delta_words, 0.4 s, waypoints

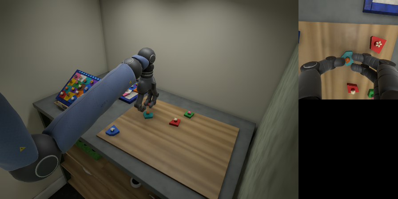R -7 507 719, 0 100 0, 56 0 83, 14, tips 0 -19 158, 15 18 160, -15 17 160. Base. Camera 563, 1 54 84, 100 -2 0

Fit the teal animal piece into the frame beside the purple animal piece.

R right 7 down 8 near 9 cw 5 close 1t500500500i500500500m500501500 B500500500
